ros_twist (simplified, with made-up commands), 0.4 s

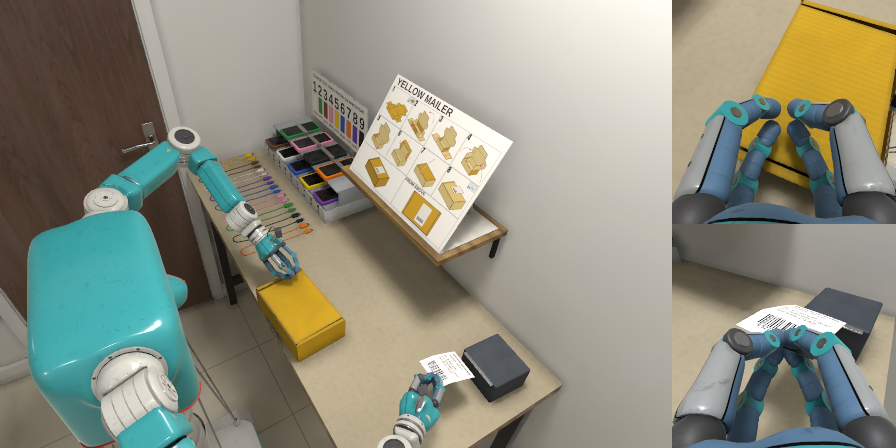R 585 -395 994, 83 54 -14, 30 -65 -70, 0, tips 0 -6 122, 6 0 123, 0 6 122, -6 0 123. L 446 74 966, 38 -73 -57, -42 -69 59, 13, tips 0 13 123, 13 0 123, 0 -13 123, -13 0 123. Base. Camera 152 -762 1900, 35 67 -65, 89 -46 0

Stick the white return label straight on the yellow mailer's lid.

right_twist: {linear: {x: -0.028, y: 0.003, z: 0.010}, angular: {x: 0.00, y: 0.00, z: 0.00}}
right_gripper: {position: 0.000}
right_thumb: {thumb_x: 0.000, thumb_y: 0.000, thumb_z: 0.000}
right_index: {index_x: 0.000, index_y: 0.000, index_z: 0.000}
right_middle: {middle_x: 0.000, middle_y: 0.000, middle_z: 0.000}
right_ring: {ring_x: 0.000, ring_y: 0.000, ring_z: 0.000}
left_twist: {linear: {x: 0.000, y: 0.000, z: 0.000}, angular: {x: 0.00, y: 0.00, z: 0.00}}
left_gripper: {position: 0.013}
left_thumb: {thumb_x: 0.000, thumb_y: 0.000, thumb_z: 0.000}
left_index: {index_x: 0.000, index_y: 0.000, index_z: 0.000}
left_middle: {middle_x: 0.000, middle_y: 0.000, middle_z: 0.000}
left_ring: {ring_x: 0.000, ring_y: 0.000, ring_z: 0.000}
cmd_vel: {linear: {x: 0.000, y: 0.000}, angular: {z: 0.000}}
